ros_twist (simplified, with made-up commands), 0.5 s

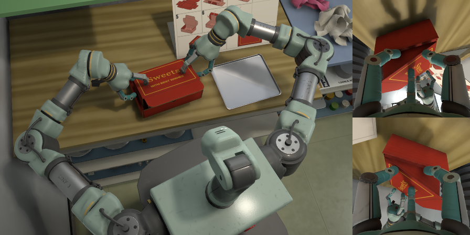R 492 -211 101, 5 52 -85, -95 28 12, 60, tips 0 -40 147, 33 19 147, -31 18 147. L 515 -5 100, -5 -53 -85, 99 9 -12, 53, tips 0 35 147, 30 -17 147, -29 -17 147. Base. Camera -37 176 1116, 34 -22 -91, -47 -88 4

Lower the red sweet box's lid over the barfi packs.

right_twist: {linear: {x: -0.028, y: 0.011, z: 0.102}, angular: {x: -0.47, y: 0.00, z: 0.18}}
right_gripper: {position: 0.122}
right_thumb: {thumb_x: 0.000, thumb_y: -0.040, thumb_z: -0.001}
right_index: {index_x: 0.036, index_y: 0.021, index_z: 0.000}
right_middle: {middle_x: -0.040, middle_y: 0.023, middle_z: -0.002}
left_twist: {linear: {x: 0.000, y: 0.000, z: 0.000}, angular: {x: 0.00, y: 0.00, z: 0.00}}
left_gripper: {position: 0.053}
left_thumb: {thumb_x: 0.000, thumb_y: 0.000, thumb_z: 0.000}
left_index: {index_x: 0.000, index_y: 0.000, index_z: 0.000}
left_middle: {middle_x: -0.001, middle_y: -0.002, middle_z: 0.000}
cmd_vel: {linear: {x: 0.000, y: 0.000}, angular: {z: 0.000}}
